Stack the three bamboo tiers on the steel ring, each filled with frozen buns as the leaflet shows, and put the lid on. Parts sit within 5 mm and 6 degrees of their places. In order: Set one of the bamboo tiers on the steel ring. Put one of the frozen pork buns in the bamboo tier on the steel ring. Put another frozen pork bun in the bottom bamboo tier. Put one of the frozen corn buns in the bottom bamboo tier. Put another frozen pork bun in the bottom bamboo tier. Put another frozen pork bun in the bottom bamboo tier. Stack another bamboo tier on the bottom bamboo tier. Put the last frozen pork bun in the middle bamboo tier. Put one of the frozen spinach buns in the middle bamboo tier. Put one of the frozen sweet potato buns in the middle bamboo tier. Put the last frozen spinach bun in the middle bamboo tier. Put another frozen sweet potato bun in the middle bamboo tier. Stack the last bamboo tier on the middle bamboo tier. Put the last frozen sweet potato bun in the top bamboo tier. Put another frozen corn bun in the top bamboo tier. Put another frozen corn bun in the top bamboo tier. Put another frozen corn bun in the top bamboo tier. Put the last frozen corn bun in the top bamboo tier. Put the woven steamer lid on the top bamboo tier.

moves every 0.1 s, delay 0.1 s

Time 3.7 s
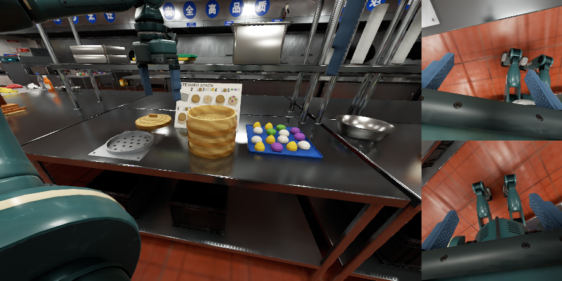C529 R551500294500600500582500443110e570469225 L468518358499600500583501444110e418484305 E534529

hold
R500498500 L500498500
R500492500e500492500 L500492500e500492500
R500483500e500483500 L500483500e500483500
R500476500e500478501 L500476500e501477500
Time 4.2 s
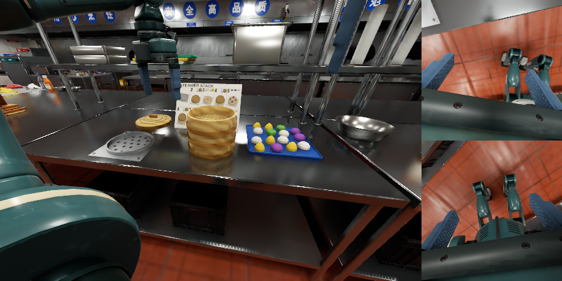C529 R551500294500600500582500443110e570470225 L468518358499600500582501443110e418485305 E534529

R500474500e499478502 L500474500e502477500
R500476500e499479501 L500475500e501478500
R500479500e500479500 L500478500e500479500
R500479500e500479500 L500479500e500479500
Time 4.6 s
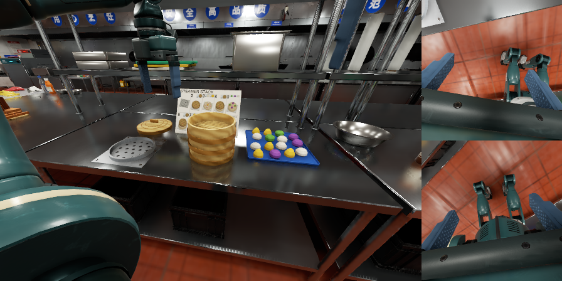C529 R551499294500600500582500443110e570469226 L468517358499600500582501443110e419484305 E534529

R500479500e500479500 L500480500e500479500
R500479500e500479500 L500480500e500479500
R500483500e501479499 L500483500e498480500
R500490500e502482498 L500489500e497485500
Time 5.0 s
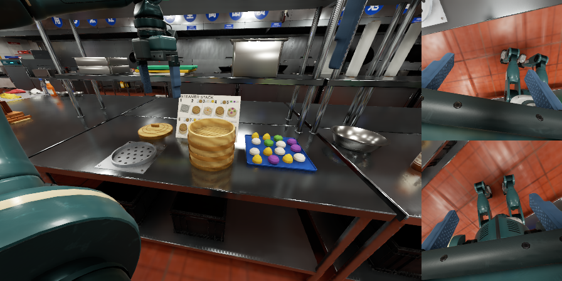C529 R551498294500600500582500443110e570469226 L468517358499600500582501443110e419484305 E534529

hold
hold
hold
hold
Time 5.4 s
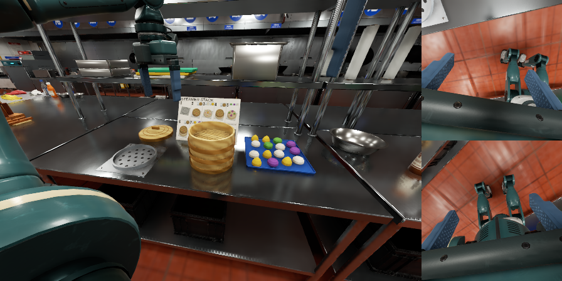C529 R551501294500600500582500443110e570469225 L468519358499600500583501444110e418484305 E534529

hold
L500500500 B501500502
B503501507
B506502515
B509504524
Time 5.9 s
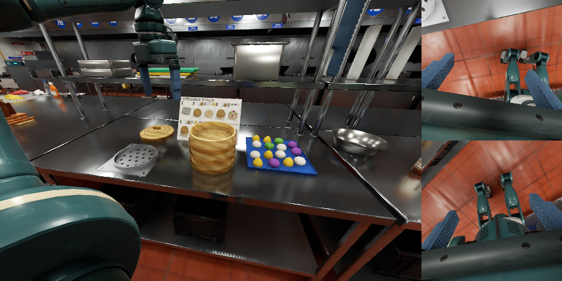C529 R551500294500600500582500443110e570469225 L468518358499600500583501444110e418484305 E534529

B513505532
B516507540
B519508548
B521509555
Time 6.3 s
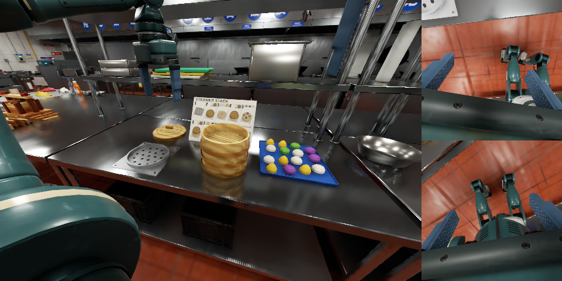C529 R551500294500600500582500443110e570469223 L468518358499600500583501444110e419484305 E534529

B523510560
B525511566
B528512571
B529513576
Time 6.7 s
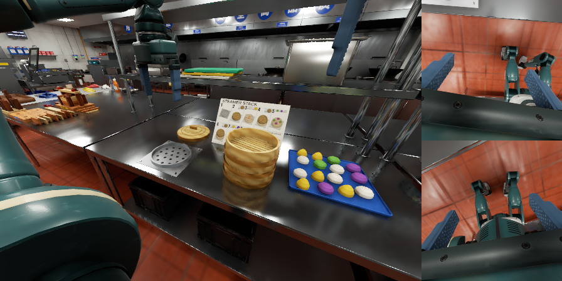C529 R551500294500600500582500443110e570469225 L468518358499600500583501444110e418484305 E534529

B531514579
B531514582
B532514584
B533515585
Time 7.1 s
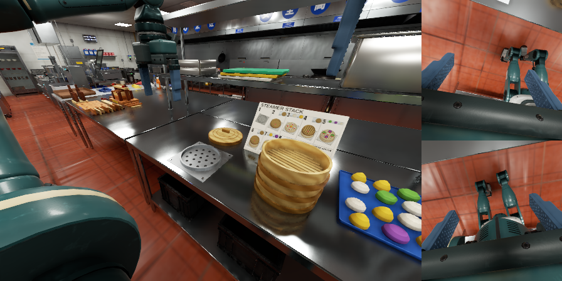C529 R551500294500600500582500443110e570469221 L468518358499600500583501444110e420484305 E534529

B533515586
B533515586
B532515585
B532515584
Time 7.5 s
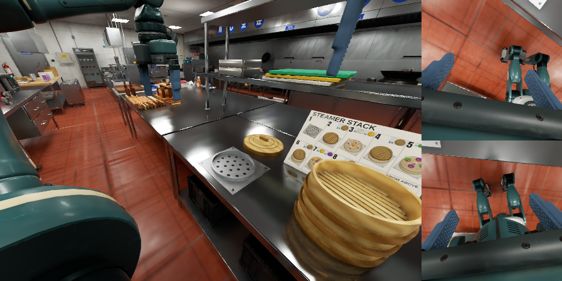C530 R551500294500600499582499443110e570469225 L468518358499600500583501444110e418484304 E534529

B531514580
B530513576
B528512573
B526511568
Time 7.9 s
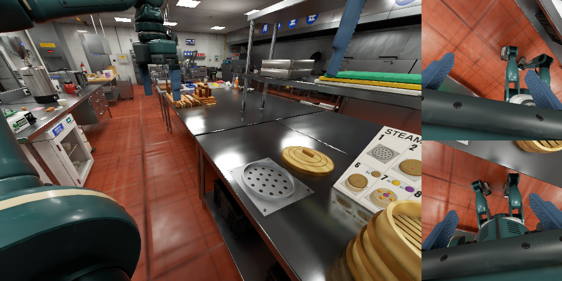C529 R551500294500600499582499443110e570469222 L468518358499600500583501444110e420484305 E534529

B524511562
B522510556
B519508549
B516506541
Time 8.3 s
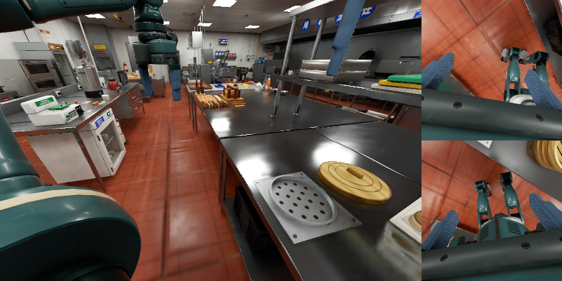C530 R551500294500600499582499443110e570469222 L468518358499600500583501444110e419484305 E534529

B513505533
B510504526
B507503518
B503501509
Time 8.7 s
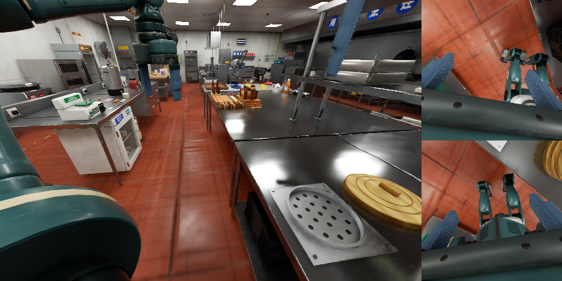C530 R551500294500600499582499443110e570469224 L468518358499600500583501444110e418484305 E534529

hold
hold
hold
hold
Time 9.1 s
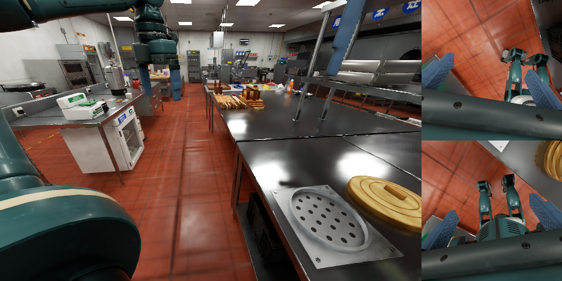C529 R551500294500600500582500443110e570469225 L468518358499600500583501444110e418484305 E534529

E497500
E482501
E454503
E420506
